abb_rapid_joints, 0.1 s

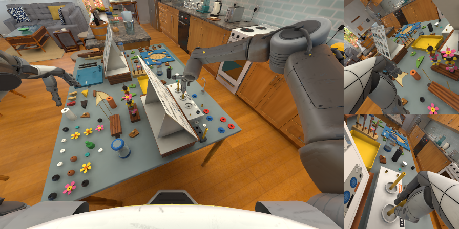R joints 96 38 -105 74 -108 46 -108, 748 -77 110, 0 2 -100, 100 -1 0, 5, tips 16 38 134, 26 57 136, 7 61 136, -11 46 60. L joints 16 69 12 134 67 -96 41, 514 437 282, 0 0 -100, -100 0 0, 104, tips 9 10 133, 25 -112 135, 7 -113 135, -11 -113 131. Torso joints 725. Base. Head 0 50. Camera 132 2 599, 64 0 -77, 0 -100 0
T_ROB_R: MoveAbsJ [96.0,38.2,-105.1,74.4,-108.0,45.7,-108.3], vmax, fine, tool0;
T_ROB_R: g_MoveTo 5.2;
T_ROB_R: Set_thumb [16.4,37.5,134.2];
T_ROB_R: Set_index [25.6,56.9,135.7];
T_ROB_R: Set_middle [6.9,61.0,135.6];
T_ROB_R: Set_ring [-10.8,46.3,60.1];
T_ROB_L: MoveAbsJ [15.6,69.3,11.8,133.8,66.5,-96.5,40.6], vmax, fine, tool0;
T_ROB_L: g_MoveTo 103.7;
T_ROB_L: Set_thumb [8.8,9.9,133.1];
T_ROB_L: Set_index [24.9,-112.5,134.8];
T_ROB_L: Set_middle [6.5,-112.5,135.3];
T_ROB_L: Set_ring [-11.4,-113.1,131.3];
Set_torso [725.3];
Set_base [0.0,0.0,0.0];
Set_head [-0.1,50.1];

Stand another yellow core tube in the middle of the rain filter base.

T_ROB_R: MoveAbsJ [96.0,38.2,-105.1,74.5,-108.0,45.7,-108.2], vmax, fine, tool0;
T_ROB_R: g_MoveTo 7.6;
T_ROB_R: Set_thumb [16.5,37.0,134.0];
T_ROB_R: Set_index [25.6,58.9,135.7];
T_ROB_R: Set_middle [6.9,63.0,135.6];
T_ROB_R: Set_ring [-10.8,45.5,60.7];
T_ROB_L: MoveAbsJ [15.6,69.3,11.9,133.8,66.6,-96.5,40.6], vmax, fine, tool0;
Set_base [0.1,0.0,0.0];
